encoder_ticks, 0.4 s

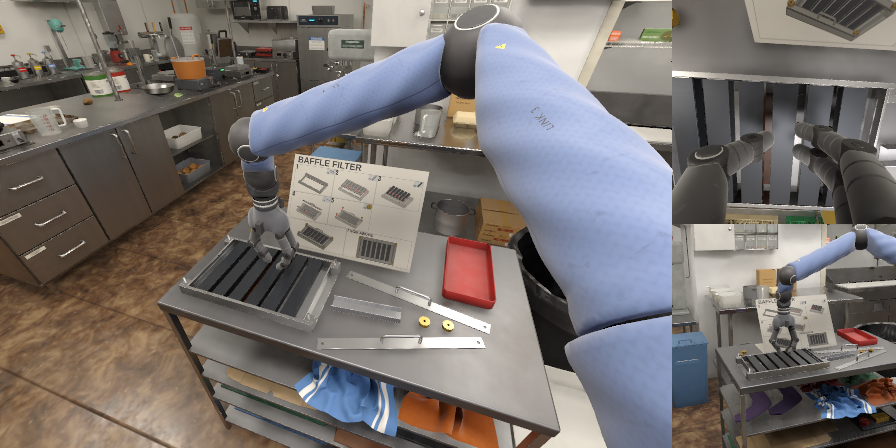R joints 111 10 -118 93 -65 19 -70, 781 60 71, 0 0 -100, -47 -88 0, 24, tips 0 -24 176, 15 23 178, -15 22 178. Torso joints 652. Head -9 35. Camera 145 -16 634, 80 -12 -58, -15 -99 0
3306,2164,704,3108,1311,2262,1253,24,0,-24,176,15,23,178,-15,22,178,652,1948,2450

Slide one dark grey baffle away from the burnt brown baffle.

3301,2164,713,3135,1311,2246,1280,24,0,-24,176,15,23,178,-15,23,178,652,1948,2450
